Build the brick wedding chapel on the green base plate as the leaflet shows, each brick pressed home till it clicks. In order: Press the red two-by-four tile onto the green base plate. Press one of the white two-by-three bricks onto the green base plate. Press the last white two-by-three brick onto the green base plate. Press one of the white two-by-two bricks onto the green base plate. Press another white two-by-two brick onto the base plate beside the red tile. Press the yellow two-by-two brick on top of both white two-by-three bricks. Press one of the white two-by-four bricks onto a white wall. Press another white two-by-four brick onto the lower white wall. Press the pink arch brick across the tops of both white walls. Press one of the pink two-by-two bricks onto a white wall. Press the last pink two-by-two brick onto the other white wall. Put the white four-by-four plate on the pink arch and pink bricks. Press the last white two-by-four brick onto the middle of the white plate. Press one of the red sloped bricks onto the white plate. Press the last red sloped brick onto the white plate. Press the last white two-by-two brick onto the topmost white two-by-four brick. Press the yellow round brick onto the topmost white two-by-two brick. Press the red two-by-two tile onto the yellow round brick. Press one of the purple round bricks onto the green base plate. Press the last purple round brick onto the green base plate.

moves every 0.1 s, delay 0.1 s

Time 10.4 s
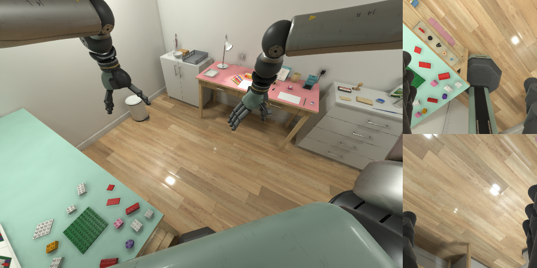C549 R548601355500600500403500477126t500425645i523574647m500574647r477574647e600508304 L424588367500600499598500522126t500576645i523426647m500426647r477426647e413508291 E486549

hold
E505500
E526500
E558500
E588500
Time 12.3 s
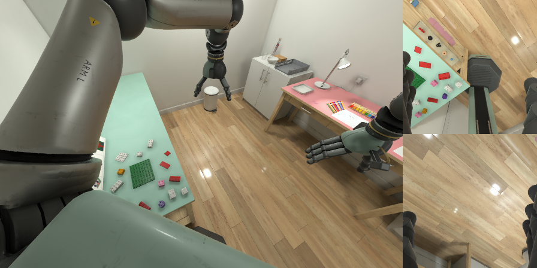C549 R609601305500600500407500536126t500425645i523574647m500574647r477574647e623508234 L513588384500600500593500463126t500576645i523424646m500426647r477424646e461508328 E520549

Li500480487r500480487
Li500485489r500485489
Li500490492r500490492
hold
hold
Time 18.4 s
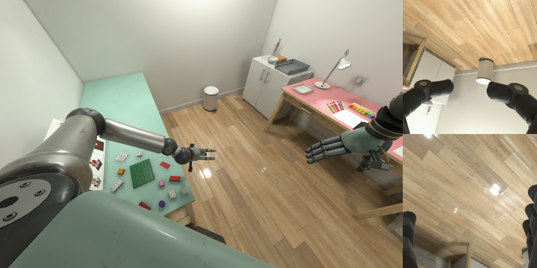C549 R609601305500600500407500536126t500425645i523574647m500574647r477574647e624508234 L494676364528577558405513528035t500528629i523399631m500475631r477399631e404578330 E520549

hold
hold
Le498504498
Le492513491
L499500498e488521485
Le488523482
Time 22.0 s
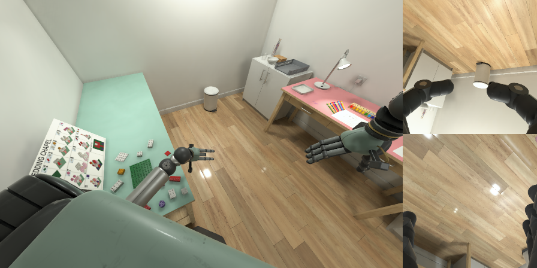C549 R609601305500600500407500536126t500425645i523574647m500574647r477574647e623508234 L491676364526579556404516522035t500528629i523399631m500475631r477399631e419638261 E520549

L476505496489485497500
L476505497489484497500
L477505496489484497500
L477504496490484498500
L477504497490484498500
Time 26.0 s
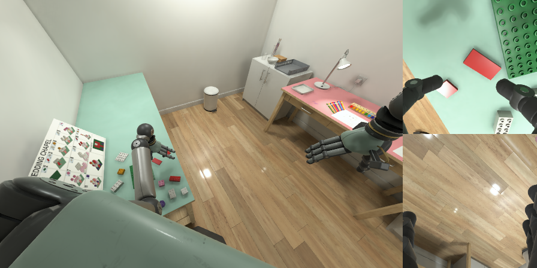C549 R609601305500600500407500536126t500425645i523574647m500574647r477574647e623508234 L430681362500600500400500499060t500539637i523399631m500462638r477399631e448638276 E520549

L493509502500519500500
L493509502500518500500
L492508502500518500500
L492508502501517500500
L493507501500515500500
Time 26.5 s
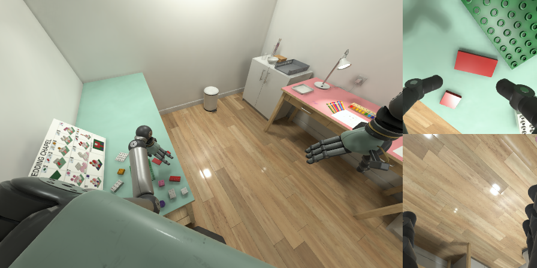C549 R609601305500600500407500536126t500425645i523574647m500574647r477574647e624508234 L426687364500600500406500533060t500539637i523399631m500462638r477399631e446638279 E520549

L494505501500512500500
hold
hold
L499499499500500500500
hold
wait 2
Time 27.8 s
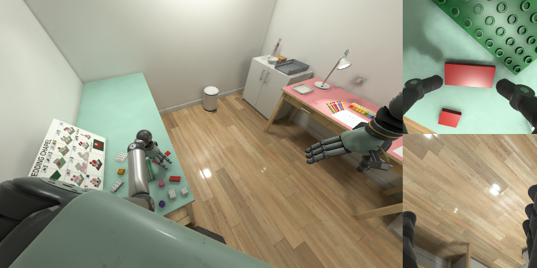C549 R609601305500600500407500536126t500425645i523574647m500574647r477574647e624508234 L424695364501600500411501546060t500539637i523399631m500462638r477399631e441638279 E520549

hold
hold
L500499499
L500503499
L501510500500500501500
L501514500
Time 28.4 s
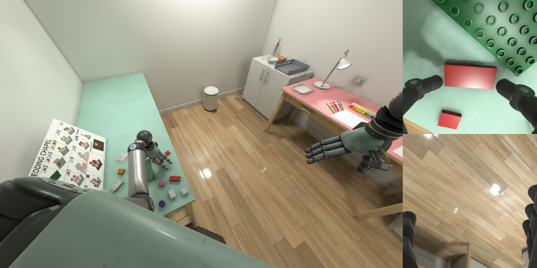C549 R609601305500600500407500536126t500425645i523574647m500574647r477574647e624508234 L424697364500600500411500546060t500539637i523399631m500462638r477399631e441638279 E520549

L501512499
L501509498500500499500
hold
hold
L501508498m500500502
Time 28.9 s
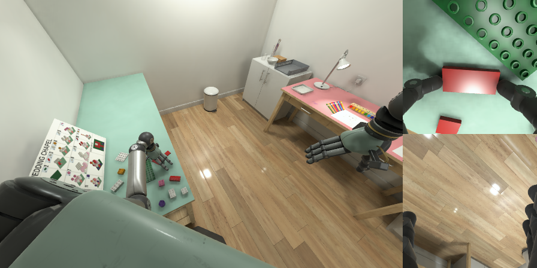C549 R609601305500600501407500536126t500425645i523574647m500574647r477574647e623508235 L424699366499600501411499546060t500540636i523399631m500462637r477399631e438638280 E520549

Lt500500502
Lt500500501i500498498m500505496
Lm500506494
L501507498t500498500m500502500
L501506498499500498500t500495500i500499499m500502502r500500499
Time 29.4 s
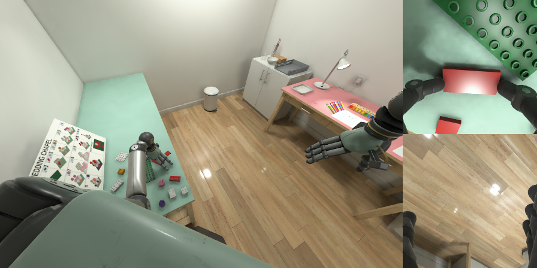C549 R609601305500600500407500536126t500425645i523574647m500574647r477574647e623508235 L425700365499600501411498546057t500540635i523399631m500465634r477399631e438638279 E520549

L501505498t500494500i500503502m500503503r500503503
L501504498i500505504m500505501r500506505
Lt500494499i500505504m500506499r500505504
L501503498i500503502r500505504
Li500501501r500504503
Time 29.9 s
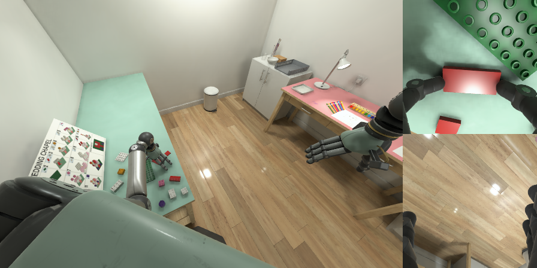C549 R609601305500600500407500536126t500425645i523574647m500574647r477574647e623508235 L425699365500600501411499546056t500539635i523407637m500465636r477405636e438638279 E520549

L501502498
hold
L500501498
hold
L500500498
hold
L500499498
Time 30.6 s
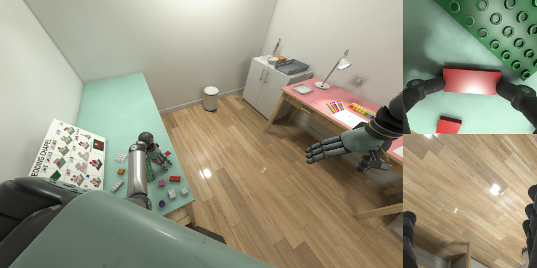C549 R609601305500600500407500536126t500425645i523574647m500574647r477574647e623508234 L425699365500600500411500546055t500538635i523408638m500465636r477408638e439638279 E520549

hold
L500499499
L500498499
L500495499i500501500m500505499r500501501
L500492499m500504499
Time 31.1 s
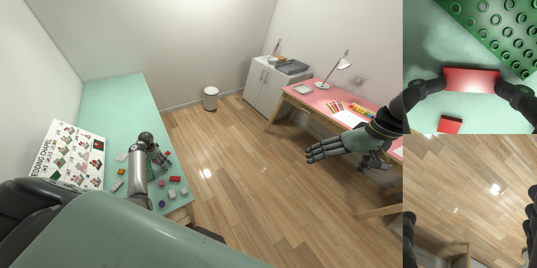C549 R609601305500600500407500536126t500425645i523574647m500574647r477574647e624508234 L425699364501600500411500546051t500536634i523408638m500467636r477408638e440638279 E520549

L500489499
L500485499t500497499m500504498
L499479500
L500481500
L500490499
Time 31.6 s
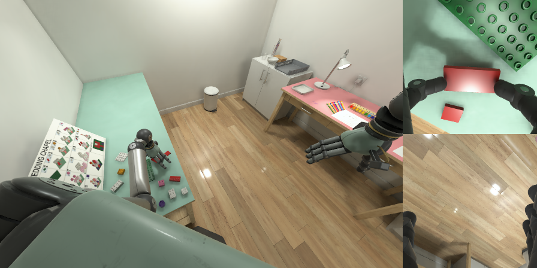C549 R609601305500600500407500536126t500425645i523574647m500574647r477574647e624508234 L425692364501600500411501546052t500536634i523414642m500467635r477409639e444638280 E520549

hold
hold
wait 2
L499500500
hold
hold
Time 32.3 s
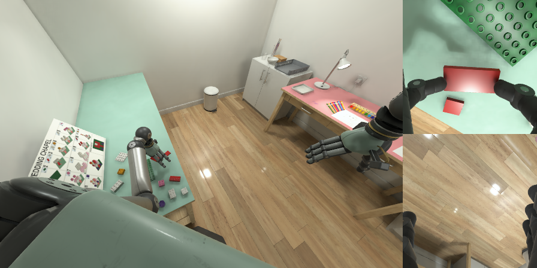C549 R609601305500600500407500536126t500425645i523574647m500574647r477574647e624508234 L425689364501600500411501546052t500536634i523414642m500467635r477410639e445637280 E520549

L500499500
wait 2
Lt500496498i500498499r500499499
L499499499
hold
Lr500498499
Li500499499m500506498r500498499
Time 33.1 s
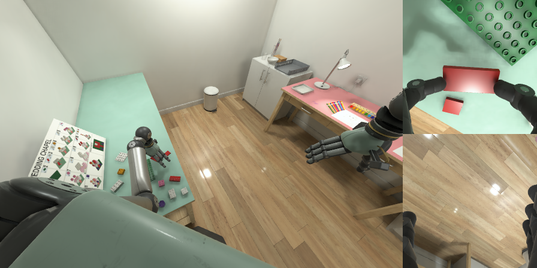C549 R609601305500600500407500536126t500425645i523574647m500574647r477574647e624508234 L425689364501600500411501546052t500536633i523413641m500466635r477412641e445637281 E520549

Li500499499
Lr500499499
hold
hold
L498498497500495500500
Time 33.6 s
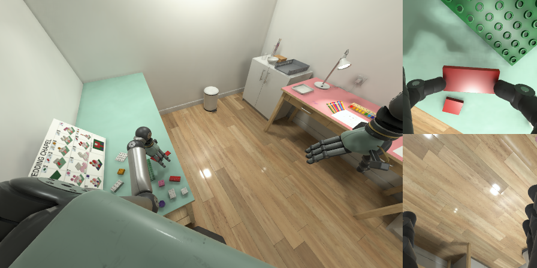C549 R609601305500600500407500536126t500425645i523574647m500574647r477574647e624508234 L425689364501600500411501546052t500536633i523415643m500466635r477412641e445637281 E520549

L496496494500490500500
L494494491500487500500
L493494490500485500500
L492495490500484501500
L492495490500484501500
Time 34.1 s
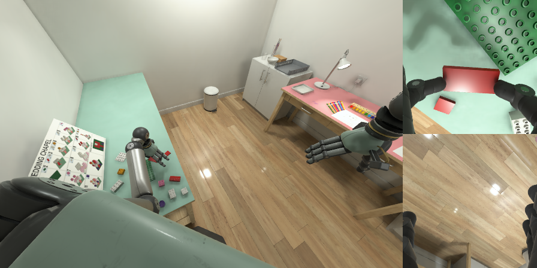C549 R609601305500600500407500536126t500425645i523574647m500574647r477574647e624508234 L423687361501600500404501528052t500536633i523416643m500466635r477414642e446638278 E520549

L492496490500484500500
L492498489500484500500
L492499489499483500500
L492500489499483500500
L491500489500484501500
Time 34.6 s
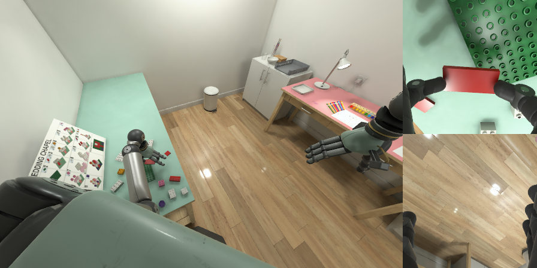C549 R609601305500600500407500536126t500425645i523574647m500574647r477574647e624508234 L418686356500600500400500497052t500536633i523416643m500466635r477414642e446639274 E520549

L491501489500484501500
L492503490500483500500
L493503490500484500500
L494503491500487500500
L495503494500490500500
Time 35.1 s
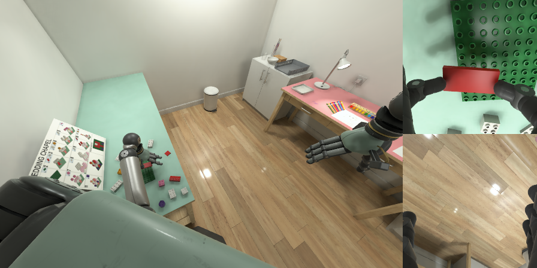C549 R609601305500600500407500536126t500425645i523574647m500574647r477574647e624508234 L414687351500600499406499466052t500536633i523416643m500466635r477414642e445640269 E520549

L497502496500494500500
hold
hold
hold
L498512498500500499500
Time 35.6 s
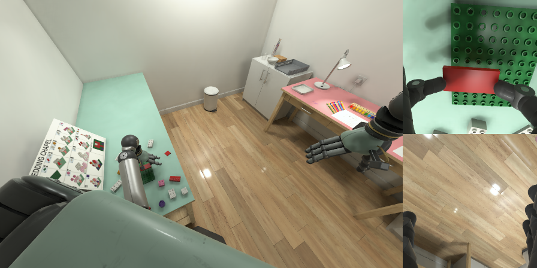C549 R609601305500600500407500536126t500425645i523574647m500574647r477574647e624508234 L413688349500600499410499457052t500536633i523416643m500466635r477414642e445640267 E520549

L497523497500499498500
L498520497
L499510498
L499504499
hold
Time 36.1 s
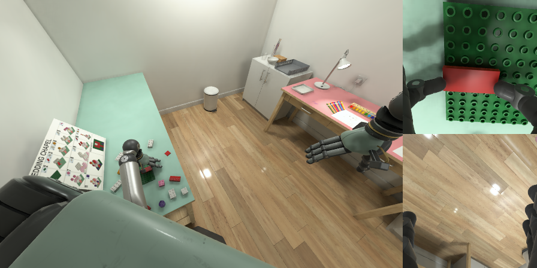C549 R609601305500600500407500536126t500425645i523574647m500574647r477574647e624508234 L412696349501600499410501457052t500536633i523416643m500466635r477414642e444640266 E520549

L500500499
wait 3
L500501499
hold
hold
Lt500498499i500498499r500498499
hold
hold
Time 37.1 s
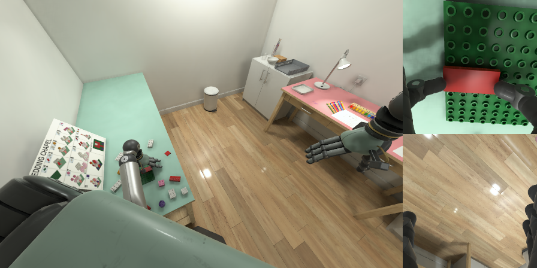C549 R609601305500600500407500536126t500425645i523574647m500574647r477574647e624508234 L412697349501600499410501457052t500536633i523416643m500466634r477414642e443640266 E520549

Lt500498500i500499500m500503499r500499500
Lt500499500i500501501m500500501r500501501
Lt500500501m500499501
L500499499t500501502m500499502
Lt500502503m500498503
Lt500502503i500498499m500498503r500499499
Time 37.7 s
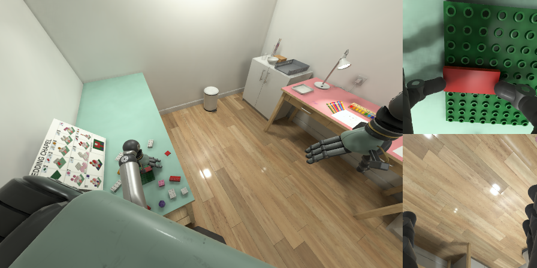C549 R609601305500600500407500536126t500425645i523574647m500574647r477574647e624508234 L412696349501600499410501457053t500537633i523416643m500466635r477413642e444640266 E520549

Lt500507508i500495497m500495507r500497498
Lt500509510i500493496m500493509r500491493
Lt500506509i500490493m500494508r500489492
Lt500505506i500487490r500490492
Lt500504504r500492493
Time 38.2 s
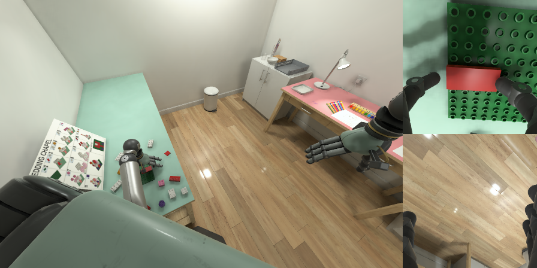C549 R609601305500600500407500536126t500425645i523574647m500574647r477574647e623508235 L412695349500600499410500457065t500539643i523411640m500457646r477405635e443640267 E520549

Lt500504502i500491493r500494495
Lt500505501
L497507498t500507501
Lt500509501i500496496
Lt500511501i500497497m500499500
L497505498t500513501i500497497
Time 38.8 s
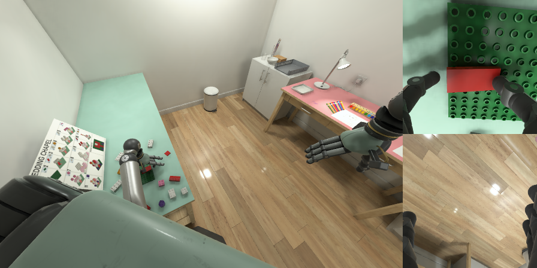C549 R609601305500600500407500536126t500425645i523574647m500574647r477574647e623508235 L412695349500600499410499457062t500536644i523401632m500457647r477397629e442640266 E520549

Lt500514501
L497504498t500514501
L498503497501500499500t500514501
L498503496
Lt500510500
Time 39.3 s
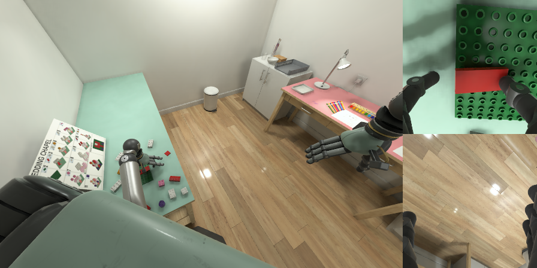C549 R609601305500600500407500536126t500425645i523574647m500574647r477574647e623508235 L412695349500600500410500457073t500546645i523401632m500456647r477397629e443640266 E520549

L499503497500500499500t500506500
Lt500502500
L499501499t500501500
Lt500496500m500503495
Lt500494499m500505494
Lt500494499m500505493
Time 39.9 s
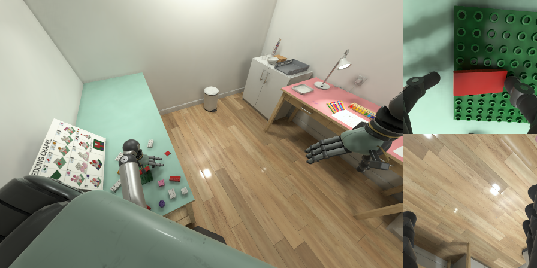C549 R609601305500600500407500536126t500425645i523574647m500574647r477574647e623508234 L412695348500600499410500457074t500551645i523401632m500458644r477397629e443640265 E520549

Lt500494498m500504493
Lt500495498m500504493
Lt500493494m500504493
Lt500494494m500504494
Lt500494493m500505496
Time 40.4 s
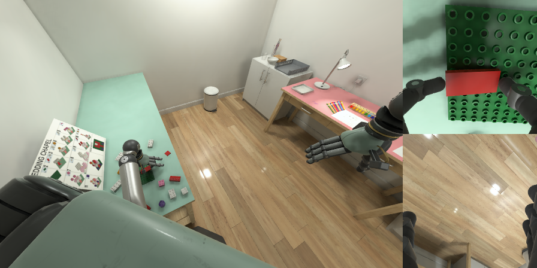C549 R609601305500600500407500536126t500425645i523574647m500574647r477574647e624508234 L412696348500600499410500457059t500543641i523401632m500466634r477397629e443640265 E520549

Lt500498501i500497497m500503501
Lt500495500i500499499m500507498r500503503
Lt500495500i500501501m500507497r500505505
Lt500497499i500501501m500505497
Lt500494495i500501501m500506498r500504503
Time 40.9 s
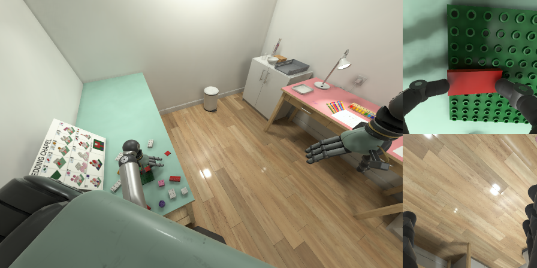C549 R609601305500600500407500536126t500425645i523574647m500574647r477574647e624508234 L412696348501600500410500457050t500538638i523402634m500471631r477401632e444640265 E520549

Lt500492495i500502501m500507498r500504503
L497500498i500503502m500509497r500505504
L492501496501500500500t500491496i500503502m500511496r500506504
L491503496i500506504m500512496
L495504498t500490497i500507504m500513496r500504502
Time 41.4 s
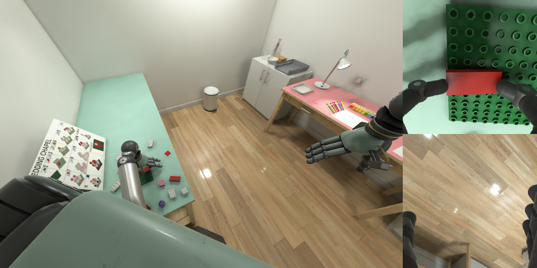C549 R609601305500600500407500536126t500425645i523574647m500574647r477574647e623508234 L410696347501600500410501457052t500539635i523406636m500469631r477408638e444640265 E520549

L499504499t500489497i500507504m500514495r500505503
L500504499i500507504m500515495r500507504
L501506499i500507504r500507504
L501510498i500507504r500506503
L502514498r500505502
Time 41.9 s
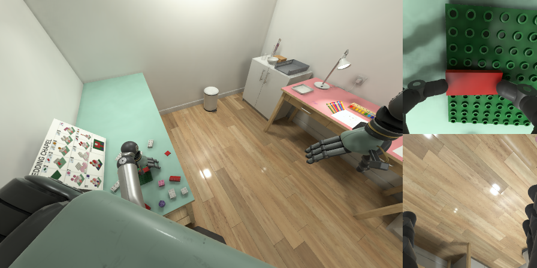C549 R609601305500600500407500536126t500425645i523574647m500574647r477574647e623508235 L410697348500600501410500457052t500539634i523417642m500469631r477417642e442641265 E520549

L503517498499500498500
L503519497499500497500
L504522497t500487499i500502501r500502501
L504523497
hold
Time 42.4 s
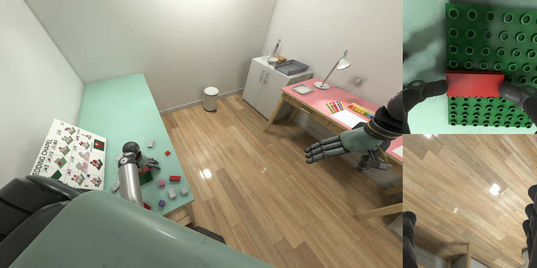C548 R609602306500600501407500536126t500425645i523574647m500574647r477574647e623508236 L409698349499600501410499457054t500541631i523420644m500469629r477421644e440641266 E520549

L503519497
L502512497
L500506498
L499500498500500499500
L499492499
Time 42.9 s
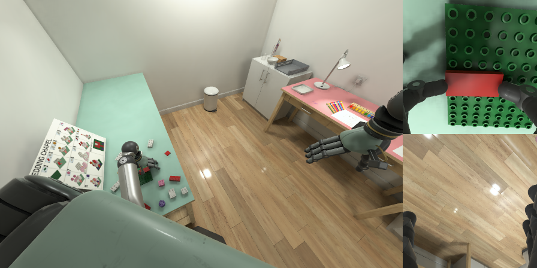C549 R609601306500600500407500536126t500425645i523574647m500574647r477574647e623508236 L410698348500600500410500457053t500540632i523421645m500469630r477421644e442640265 E520549

L499482499
L499480499
hold
L500497499
hold
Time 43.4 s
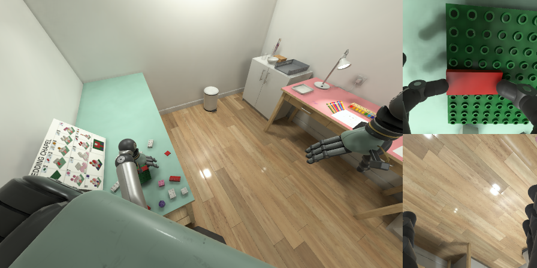C549 R609601305500600500407500536126t500425645i523574647m500574647r477574647e623508234 L409692347500600500410500457052t500539635i523421645m500470631r477422645e445640266 E520549

hold
hold
L500504499
L500509499
L499510499t500487495i500501500
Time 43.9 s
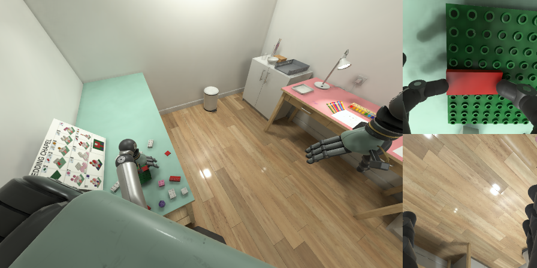C549 R609601305500600500407500536126t500425645i523574647m500574647r477574647e624508234 L410693347500600500410500457052t500539635i523421645m500470631r477422645e445640265 E520549

L499509500
L499507499
L499505499
L500504499
hold
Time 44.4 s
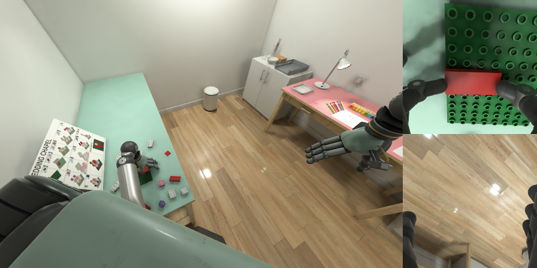C549 R609601305500600500407500536126t500425645i523574647m500574647r477574647e623508234 L409697347500600500410500456052t500538634i523423645m500468632r477422645e443641265 E520549

hold
Lt500492498m500513496
L500500499t500497500m500504499
L500499499t500500501m500500501
Lt500501501m500499501
Lm500498502
L500498499t500501502m500498503
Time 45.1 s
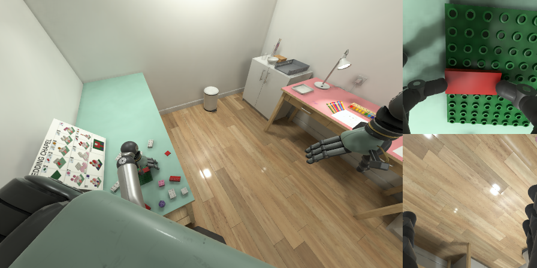C549 R609601305500600500407500536126t500425645i523574647m500574647r477574647e624508234 L410697347500600500410500457053t500538634i523422645m500468633r477422645e443641264 E520549

L500496499t500504505m500496505
L499495500t500502504i500493497m500496506r500493497
L499493500t500501502i500486492r500487493
L499492499t500499500i500486492m500498502r500486492
Li500487491r500487491
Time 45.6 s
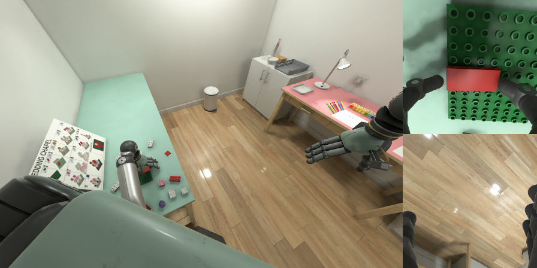C549 R609601305500600500407500536126t500425645i523574647m500574647r477574647e624508234 L410695347500600500410500457062t500542639i523416642m500462640r477416642e444640265 E520549

Li500489492r500488491
Li500491494r500491493
hold
L500499500t500498498i500496497m500501498r500496497
Lt500495493m500505493
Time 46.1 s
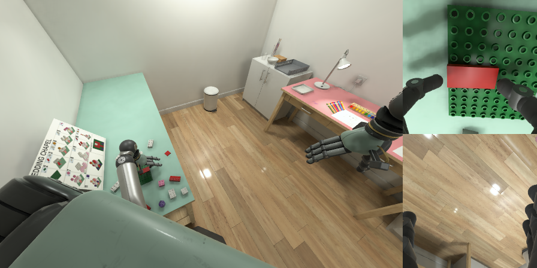C549 R609601305500600500407500536126t500425645i523574647m500574647r477574647e624508234 L410694347500600500410500457061t500540638i523399631m500462640r477400631e444640265 E520549

Lt500492491m500508491
Lt500490492m500509493
Lm500510497
Lt500495498m500510499
Lt500497500m500506499
